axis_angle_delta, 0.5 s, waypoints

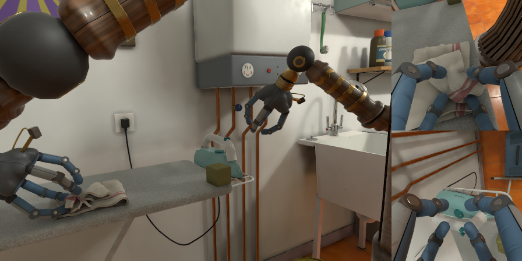R 496 -41 1047, 59 11 -80, -47 85 -23, 45, tips 0 -32 179, 32 0 179, 0 32 178, -32 0 179. L 465 618 933, -1 -81 -58, -82 -32 47, 55, tips 0 37 179, 38 0 179, 0 -37 179, -38 0 179. Camera -236 591 1181, 88 -44 -15, -45 -89 -4

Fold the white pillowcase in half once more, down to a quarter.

right position: 0.0 0.0 0.0; gripper: 4.5; thumb: 0.0 0.1 0.0; index: 0.0 0.0 0.0; middle: 0.0 0.0 0.0; ring: 0.0 0.0 -0.1
left position: 0.3 2.5 4.6; rotation: 0.98 0.08 0.16 31.4; gripper: 5.4; thumb: 0.0 0.0 0.0; index: 0.0 0.0 0.0; middle: 0.0 0.0 0.0; ring: 0.0 0.0 0.0
